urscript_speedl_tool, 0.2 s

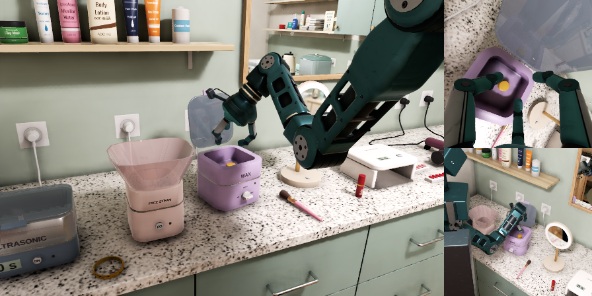R 29 310 926, -23 84 50, 76 -17 63, 60, tips 0 -39 152, 33 19 153, -33 19 152. Camera 1362, 1 35 94, 100 -2 0

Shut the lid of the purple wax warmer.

speedl(in_tool([0.082, 0.003, -0.076, 0.14, 0.59, -0.27]), a=5)
rq_move(140)
set_thumb([0.000, -0.013, 0.000])
set_index([0.006, 0.003, 0.000])
set_middle([-0.012, 0.005, 0.000])
